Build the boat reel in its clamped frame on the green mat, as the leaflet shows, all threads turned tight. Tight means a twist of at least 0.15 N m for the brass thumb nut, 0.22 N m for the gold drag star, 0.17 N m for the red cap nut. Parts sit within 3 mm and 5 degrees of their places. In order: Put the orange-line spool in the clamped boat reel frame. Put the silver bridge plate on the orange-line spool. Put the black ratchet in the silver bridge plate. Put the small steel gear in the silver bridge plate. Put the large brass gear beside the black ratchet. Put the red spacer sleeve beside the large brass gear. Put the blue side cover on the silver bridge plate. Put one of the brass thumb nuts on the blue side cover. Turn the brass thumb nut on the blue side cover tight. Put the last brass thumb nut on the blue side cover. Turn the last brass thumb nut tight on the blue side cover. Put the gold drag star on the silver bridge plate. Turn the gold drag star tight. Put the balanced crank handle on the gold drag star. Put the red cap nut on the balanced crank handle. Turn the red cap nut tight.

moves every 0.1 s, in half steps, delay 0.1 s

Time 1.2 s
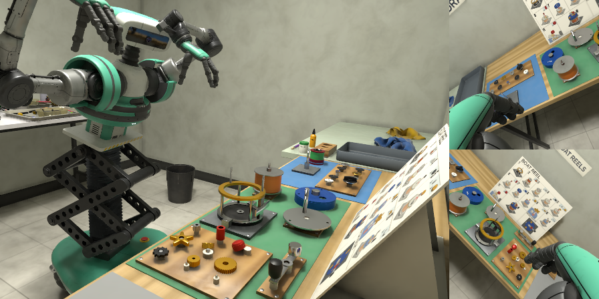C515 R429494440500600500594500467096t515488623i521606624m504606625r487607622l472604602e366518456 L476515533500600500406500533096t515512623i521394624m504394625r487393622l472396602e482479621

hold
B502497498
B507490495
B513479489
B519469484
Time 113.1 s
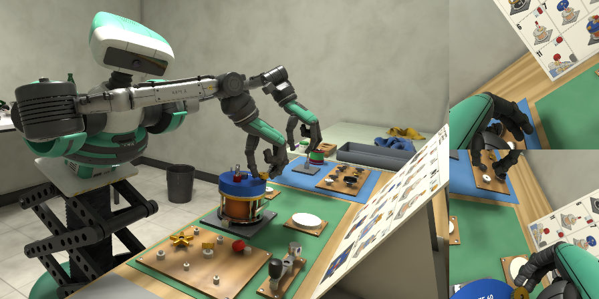C515 R525559431500600499595501531023t516528624i523565625m506565625r490541565l479540559e425524393 L558554483501600499411501545029t515476624i524431625m506431625r490460566l478460559e512521576

R501502498502394501500
R500500500502394501500i500499500m500499500
R499502502500406500500t499503500i500496500m500496500
R502502501500418500500
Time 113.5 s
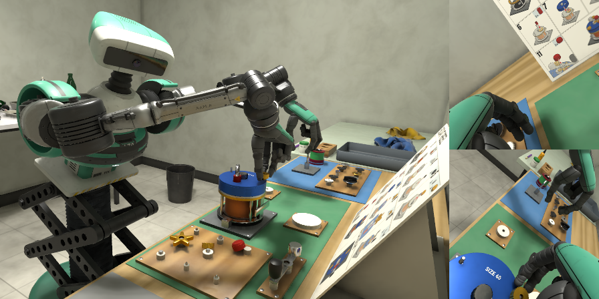C515 R525559430500600500544500590022t516528624i523565625m506565625r490540566l479540559e438531401 L558554483501600499411501545029t515476624i524431625m506431625r490460566l478460559e512521576

R500500500499430502500t500498500i500496500m500496500
Rt500499500i500501500m500501500
R499498502498500499500t501513496i499495498m500496498r500500499l500500499
R498498499498540499500t502527491i498489496m500490495r500500497l500500497e463504441
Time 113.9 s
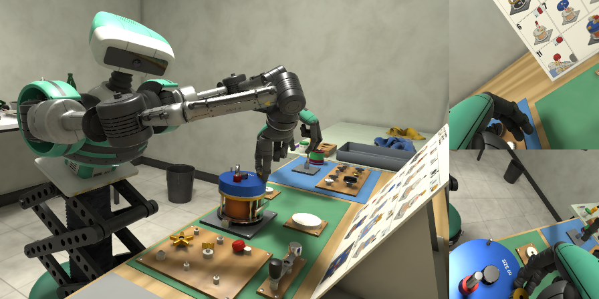C515 R525559431500600501499499600020t516527624i524562625m506561625r490540566l479540559e450529416 L558554483500600499411501545029t515476624i524431625m506431625r490460566l478460559e512521576

R498498499498570499500t502528490i498488496m500489495l501500497
R497498501498586499500t503523492i499490496m500491496r500500497
R497498501500600500500t504525491i498488496m499489496r500500497l501501498e419494426
R499498502501608498500t506529488i498487495m499488494l500500498
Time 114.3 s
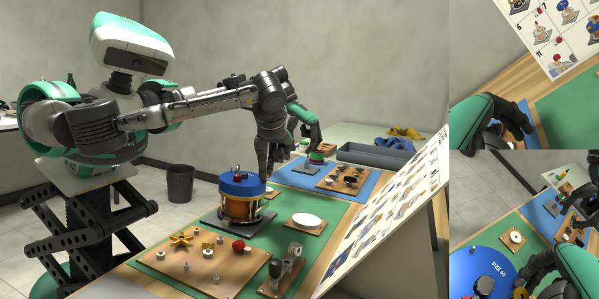C515 R525559430499600500542500591015t513531623i523561624m506561624r490540563l479540556e439531402 L558554483500600499411501545029t515476624i524431625m506431625r490460566l478460559e512521576

R499496502501608498500t507532486i497485494m499486493r500500497l500500498
R499496502501604498500t507532485r500500497l500500498e456452481
R499496502499602497500t507532486l500501498
R499496502498602499500r500501498l500501498
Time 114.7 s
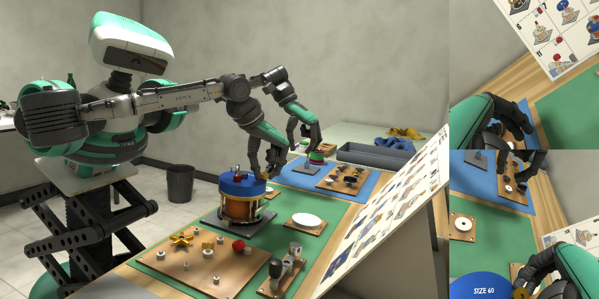C515 R525559430499600501594500534014t513532623i523560624m506560624r491540559l479540554e425524393 L558554483500600499411501545029t515476624i524431625m506431625r490460566l478460559e512521576

R501496503498606499500
R501498503498612499500e537446548
R501498503498616499500t508531486i498484494r499501499l500501499
R502496501498618499500
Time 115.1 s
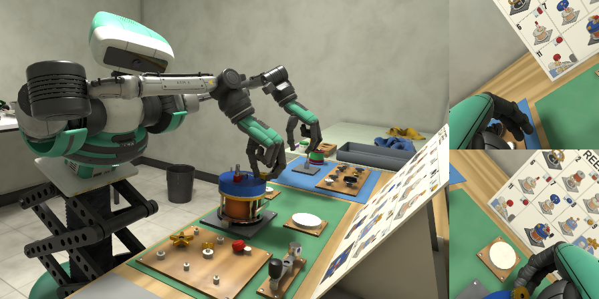C515 R525559430499600502590501457014t513532623i523561625m506561624r491541558l479541552e428513398 L558554483501600499411501545029t515476624i524431625m506431625r490460566l478460559e512521576

R502498501498618499500e571480585
R502498501497618501500r500501499
R502498501497618501500
R503498499497616501500t506530487
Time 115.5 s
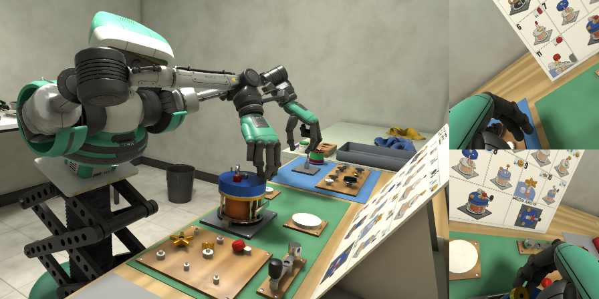C515 R525559430501600502525502403014t515532623i524561625m506560624r490542557l478542551e443510415 L558554483501600499411501545029t515476624i524431625m506431625r490460566l478460559e512521576

R501498498497592501500t503515495i498492497m500493497
R500498500497552501500t501500500i500501500m500499500r500499500e528512556
R498498499498522499500t500499500m500501500
R500498500498508499500t500499500i500502500m500502500
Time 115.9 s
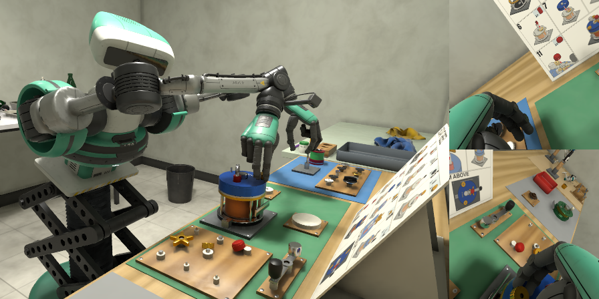C515 R525559430500600501461501408016t514531624i524561625m506561624r490542556l478542551e453515431 L558554483501600499411501545029t515476624i524431625m506431625r490460566l478460559e512521576

Rt501499500i500502500m500502500
hold
hold
R499498497500472500500
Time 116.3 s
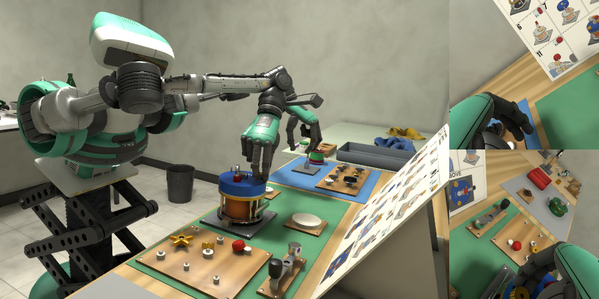C515 R525559430501600500458501409020t515529624i524564625m506563624r490541556l478542551e454515432 L558554483501600499411501545029t515476624i524431625m506431625r490460566l478460559e512521576

R501496498500428500500
R500496500500400500500
R497496501500394500500m500499500e438472416
R497498501500394500500t499500499
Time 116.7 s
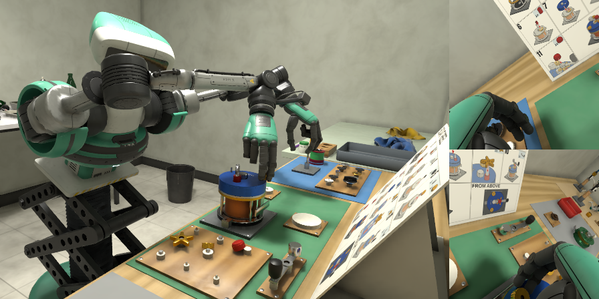C515 R525559430500600500502500400021t515528624i524564625m506563624r490541556l478542551e447511421 L558554483500600499411501545029t515476624i524431625m506431625r490460566l478460559e512521576

R499498502500394500500
R499498502502394501500
R499500502502394501500m500500499
R499500502503394499500t501502500i499499500m501500500r500499509l501497508
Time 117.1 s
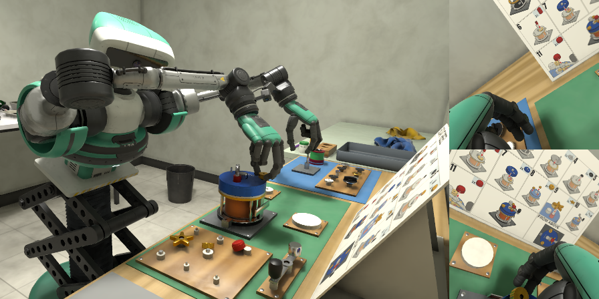C515 R525559430500600500573501432021t515528623i524564625m506563624r490541556l478542551e433511404 L558554483500600499411501545029t515476624i524431625m506431625r490460566l478460559e512521576

R500500500502394501500t501507499i499497499m500497499r500499507l501498506e458540454
R498500499500394500500t502513497i498494498m500494498r500500503l500499503
R498500499501396498500t501513497m500493498r500500497l500500498
R501500498502398501500t500509498i499496499m500494498r500500497l501500498
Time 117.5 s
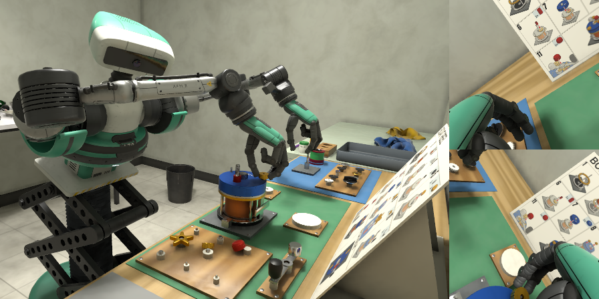C515 R525559431499600500600501505017t516531623i523562624m506563624r490540563l479540557e425520394 L558554483501600499411501545029t515476624i524431625m506431625r490460566l478460559e512521576

R501500498502396501500t498506499i500498500m500496499r500500497l501501498
R500502500502394501500t497504499i500499500m500497499r500501497l501501498
R500502500500392500500t497502500i500500501m500499500e574518552
R502502501500398500500t498511497i499496499m500495498r499501499l500501499
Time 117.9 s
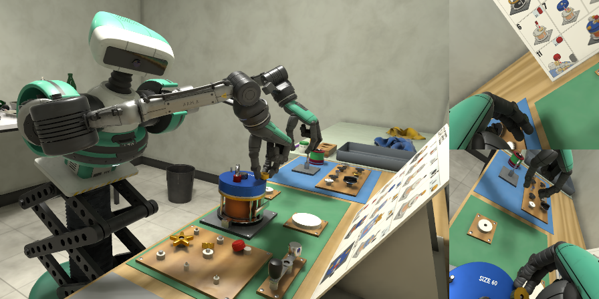C515 R525559430500600500568500574017t517531624i523562624m506562624r490541559l479540554e432530396 L558554483501600499411501545029t515476624i524431625m506431625r490460566l478460559e512521576

R502502501499412502500t500522492i499490497m500489496
R499502502499422502500t502531486i498485494m499486493r499501499
R499502502499448502500t501531486i498485494l500500499
R499502504499484504500t501532486i497483494m499484493r500501498
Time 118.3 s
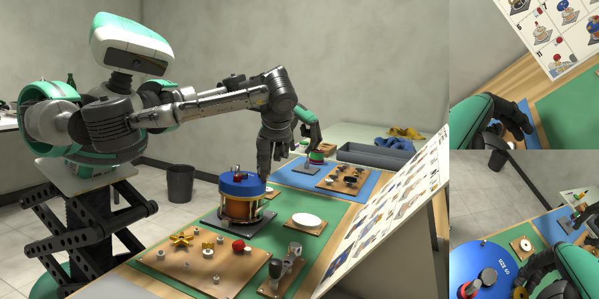C515 R525559430501600501506499600015t516532623i524561625m506561624r490542558l479541553e447530412 L558554483501600499411501545029t515476624i524431625m506431625r490460566l478460559e512521576

R499500504497524501500i497484494
R499500502497560501500m500485494r500501499l500500499e444508423
R499500502499580502500t502533485
R499500502500594500500
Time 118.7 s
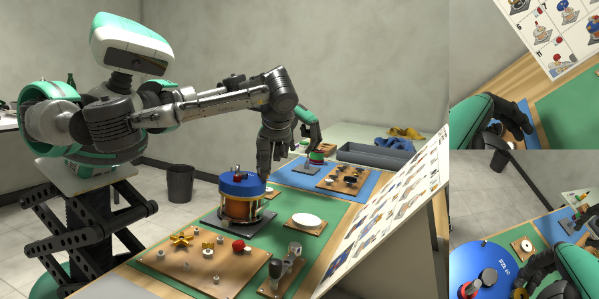C515 R525559430500600500519500598014t515532624i523560625m506560624r490542556l478541552e444530407 L558554483501600499411501545029t515476624i524431625m506431625r490460566l478460559e512521576

R501500503501608498500e421484433
R501500503501610498500
R499500502501604498500
R501500503503602499500e469452492
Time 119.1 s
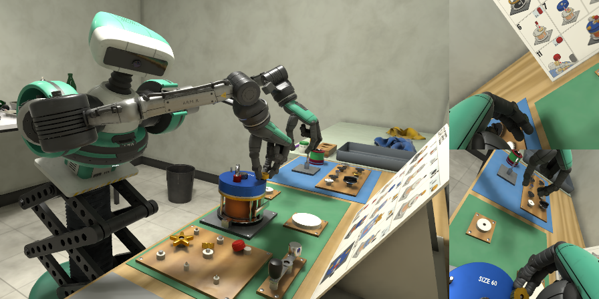C515 R525559430500600500582500558014t515532624i523560624m505561624r490543556l478541551e428527394 L558554483501600499411501545029t515476624i524431625m506431625r490460566l478460559e512521576

R501500503502602501500
R502500501500602500500
R502500501500608500500e531448542
R500500500500616500500
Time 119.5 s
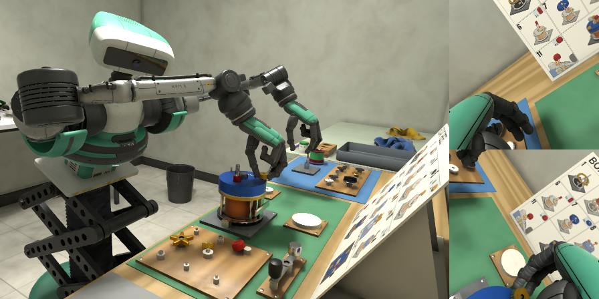C515 R525559431500600501599500486014t514532624i523560624m505561625r490543556l478541551e425517395 L558554483500600499411501545029t515476624i524431625m506431625r490460566l478460559e512521576

R501500498500618500500e561462570
R501500498500618500500
R501500498500618500500
R499500497499616502500e574508592
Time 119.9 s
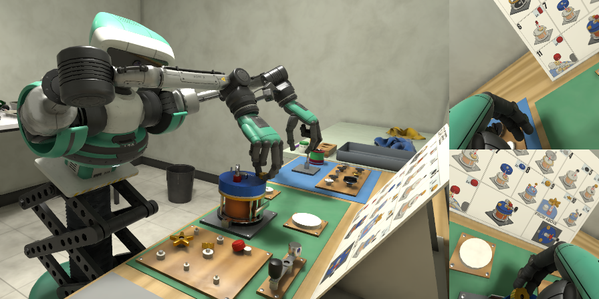C515 R525559431501600501553501415014t514532624i523560624m505561625r490543556l478541551e437509409 L558554483501600499411501545029t515476624i524431625m506431625r490460566l478460559e512521576

R499500497499616502500
R499500497500604500500t502523492i499491497m500490496
R497500497502568501500t500506498i500498499m500497499
R496500499502532501500t500499500i500501500m500501500e516506532
